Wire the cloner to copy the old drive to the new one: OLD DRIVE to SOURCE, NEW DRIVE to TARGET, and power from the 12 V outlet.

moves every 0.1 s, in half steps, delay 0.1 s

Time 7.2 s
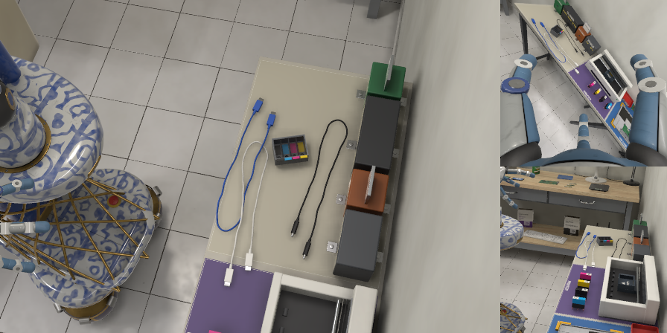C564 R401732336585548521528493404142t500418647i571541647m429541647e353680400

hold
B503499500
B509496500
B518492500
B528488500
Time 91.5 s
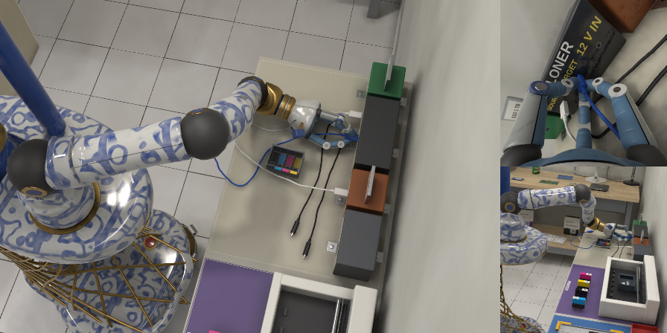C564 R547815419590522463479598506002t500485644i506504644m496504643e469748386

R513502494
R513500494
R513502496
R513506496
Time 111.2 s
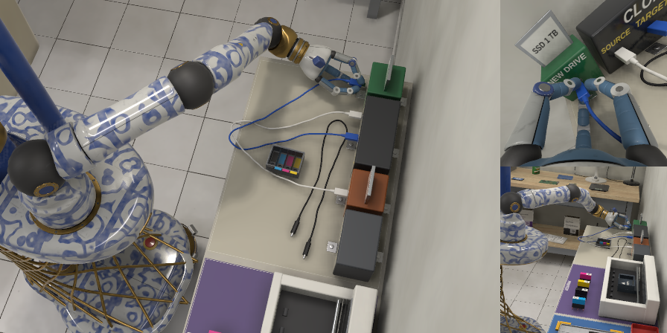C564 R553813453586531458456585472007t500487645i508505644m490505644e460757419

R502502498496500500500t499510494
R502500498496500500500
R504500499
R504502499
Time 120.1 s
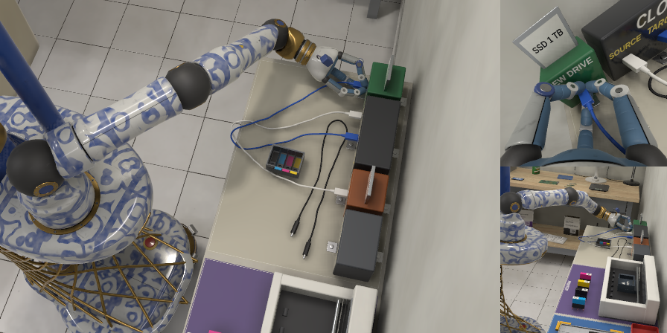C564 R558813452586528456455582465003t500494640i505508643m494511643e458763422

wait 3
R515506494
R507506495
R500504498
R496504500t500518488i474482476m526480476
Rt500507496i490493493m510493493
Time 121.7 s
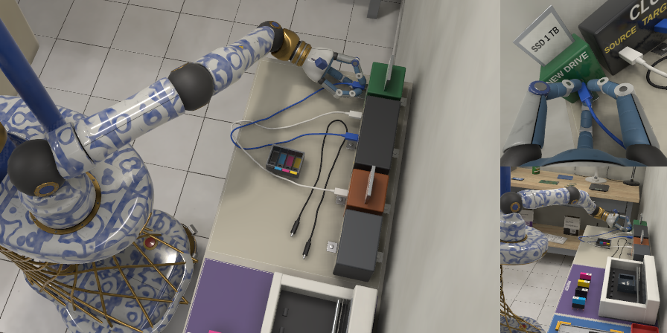C564 R555814453587527460460587472016t500486642i511510644m488513644e459760419

R492504503536496482500t500496503i505501502m496499502
R492504501534496482500m498499501
R492506501532496484500t500499501e511496479
R494504499526496489500i501500500
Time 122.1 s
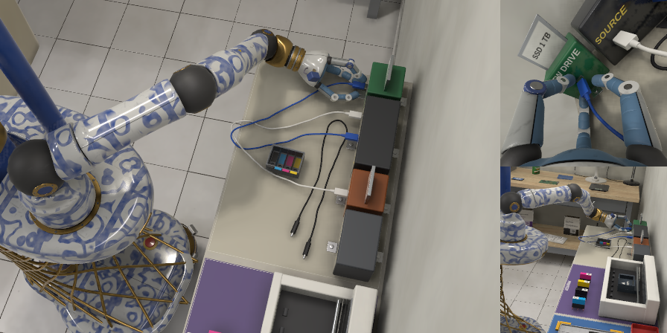C564 R554814454592525469472596494031t500477646i519512646m480512646e461755415

R496502500515498494500
R498500500506498497500
hold
hold
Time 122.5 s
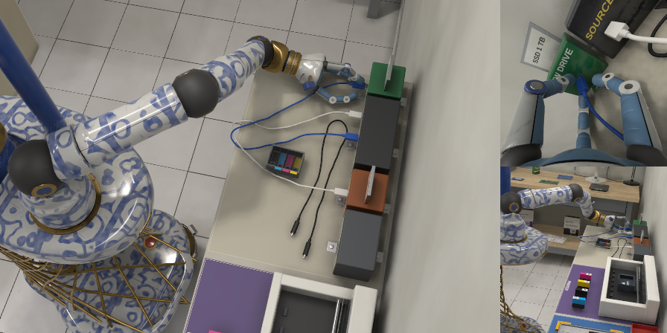C564 R553815454594523474478597506031t500476647i520512646m479512646e463755412

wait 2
R502498500t500502499i498499499m502499499
R504498502t500506498i494496497m506496497
Rt500505500i497498500m504498500
Ri498498501
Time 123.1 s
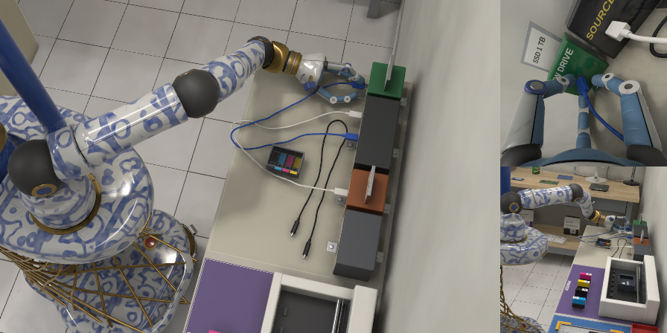C564 R553815454594523474478597506028t500478646i519511645m481511645e463755412

Rt500502501i499499502m501500502
Rt500504501i497498501m503498501
Rt500504500i496498500
Rt500505500i495497500m504497500
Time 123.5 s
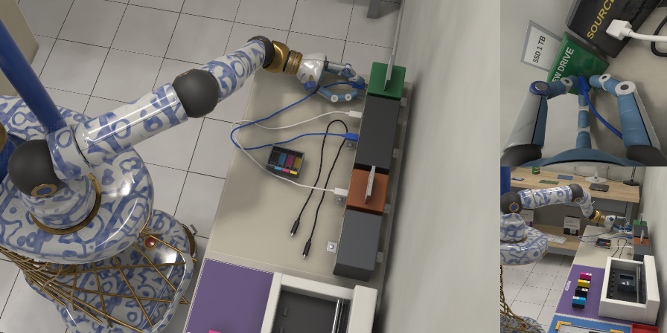C564 R553815454594523474478597506020t500483647i516509647m484509647e463755412

Rt500505500i495497500m505497500
Rt500503500i499500500m505497500
Rt500502499i496498498m503498498
Rt500507496i490494494m509494494
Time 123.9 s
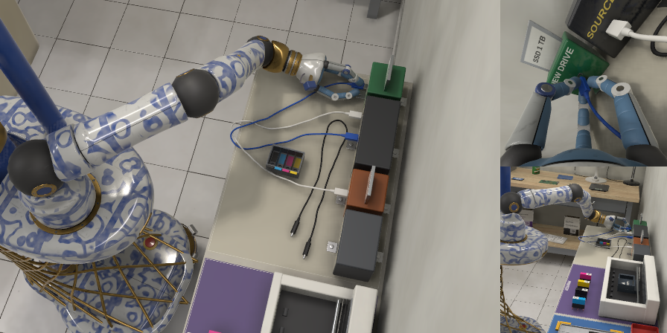C564 R553815454594523474478597506013t500487647i513508648m487508648e463755412

Rt500509495i486492492m512493492
Ri488492493
Rm510494494
hold
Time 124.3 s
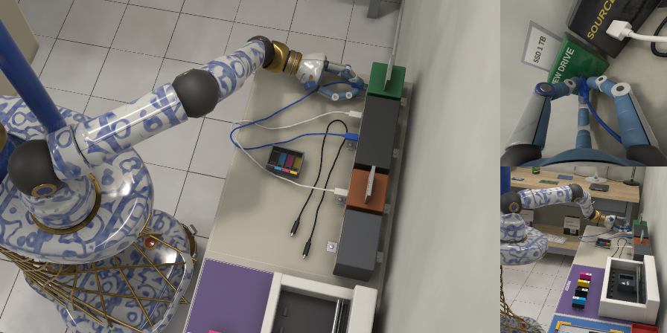C564 R553815454594522474478597506011t500487646i512507646m489507646e463755412

hold
R502500498t500511494i487492492m512492493
R504500499
R506498499i486491492
R506498499t500512494i485490491m514491491
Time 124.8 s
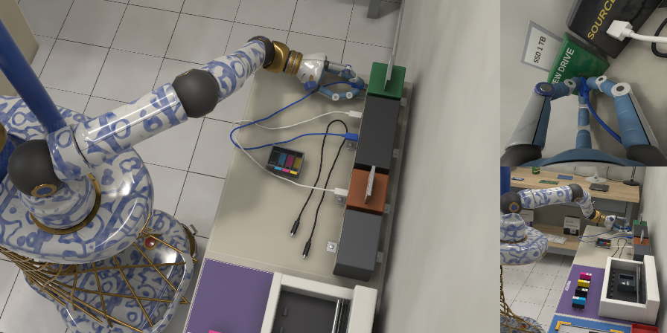C564 R553815454594522474478597506010t500488646i511507646m489507646e463755412

R506498497t500514493i483489489m516489489
R506498497t500515492i482487488m518488488
R508498497
hold
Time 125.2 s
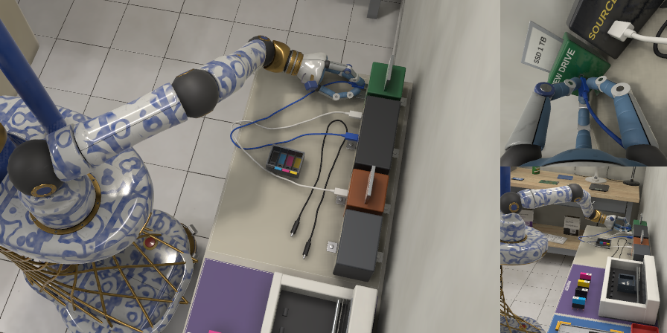C564 R554814454594523474478597506009t500488646i511507646m490507645e463755412

Ri486488490m514488490
Ri485489489m515489489
hold
hold
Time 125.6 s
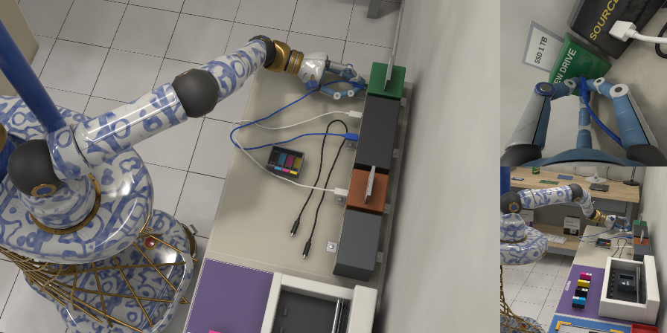C564 R554814454594522474478597506006t500488646i507506645m492507644e463755412

hold
R504500497508502497500t500522486i478484481m523484481
R502500496517502496500t500527482i473482474m528481475
R504502497521500496500i473481474
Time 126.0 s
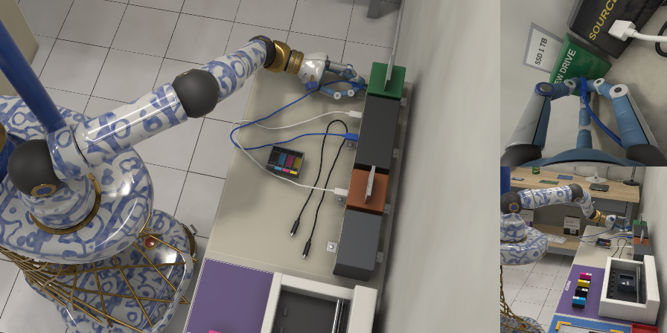C564 R554814454594522474480598509005t500488646i506506644m493508644e463755412

R504502499518500498500
R506502499
R508502497504500500500
R511502495
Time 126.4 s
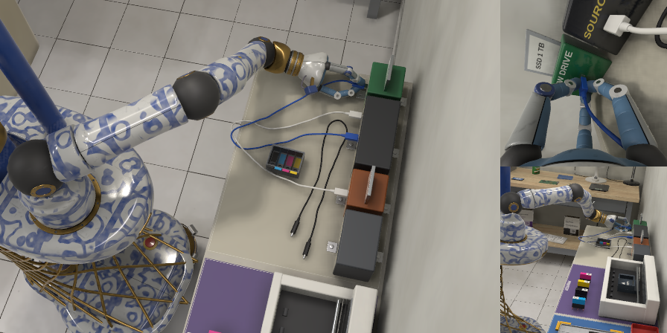C564 R554814454595523477482596519004t500488645i505506644m494508644e463754411

R511502495
R511506495
R511508493
hold
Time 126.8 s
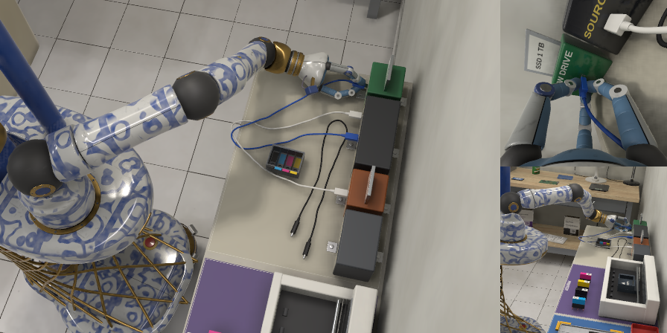C564 R555814454595523477482596519004t500488645i505506644m494508644e463754411

R513504496
R513504496
hold
hold
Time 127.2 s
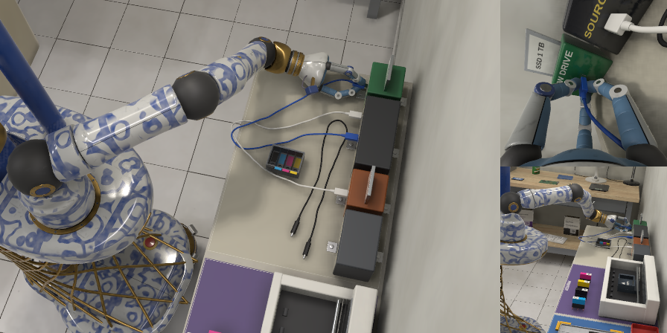C564 R555814454595522477482596519004t500488645i505506643m494508644e463754411

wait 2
R511506491t500529479i471480470m530479470
R511508491t500530479i470479469m531478469
R513508490
Rt500530479
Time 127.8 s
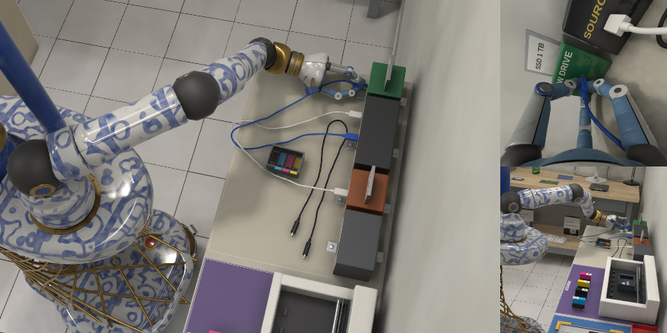C564 R555814454595522477482597519004t500489645i505506643m494508643e463754411

R515508490
R517506490
R520508488
R522510489
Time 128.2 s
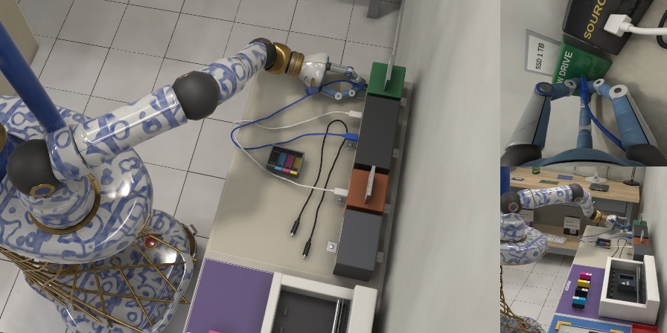C564 R555814454595522477482597519004t500489645i505507643m494508643e463754411

R522514489
hold
hold
R522510489e506512487
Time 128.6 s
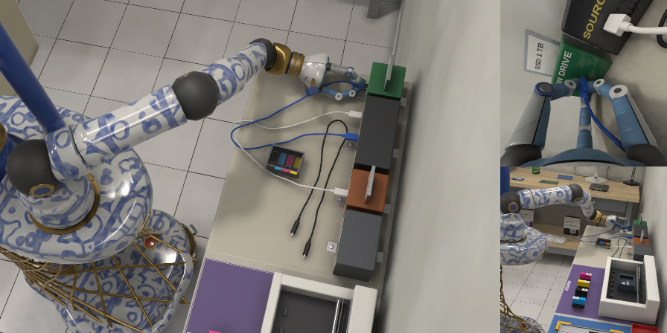C564 R555814454595522477482597519004t500489645i504507643m494508643e463755411

R522506489e505508491
Re503504492
hold
R520510488
